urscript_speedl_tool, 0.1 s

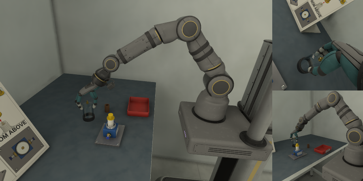R -185 417 637, 1 100 0, -98 1 -21, 38, tips 12 15 104, 18 66 105, 3 65 105. Base. Camera 1371, 2 46 89, 100 -5 0

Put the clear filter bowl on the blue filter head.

speedl(in_tool([0.024, -0.020, -0.194, -0.04, 0.08, -1.65]), a=5)
rq_move(182)
set_thumb([0.000, 0.000, 0.000])
set_index([0.000, 0.000, 0.000])
set_middle([0.000, 0.000, 0.000])
set_base([0.000, 0.000, 0.00])
